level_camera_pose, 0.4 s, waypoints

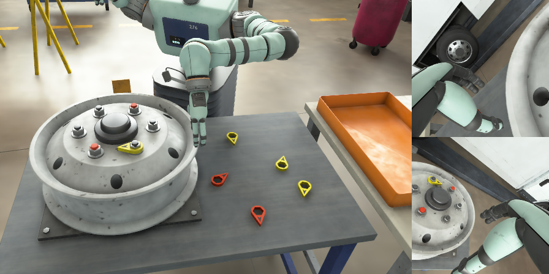R -264 315 1011, 0 100 0, -34 0 -94, 81, tips 13 -10 103, 18 89 104, 3 90 105. L -4 560 695, 0 100 0, -20 0 98, 55, tips 13 -5 105, 18 -73 106, 3 -73 106. Base. Camera 783, 3 63 77, 100 -4 0
R434579503500600500466500406081t500500500i500500500m500500500 L499640424500600500480500598055t500500500i500500500m500500500 B500500500

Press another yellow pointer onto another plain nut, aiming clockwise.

L534655427499600500463499593055t500501500
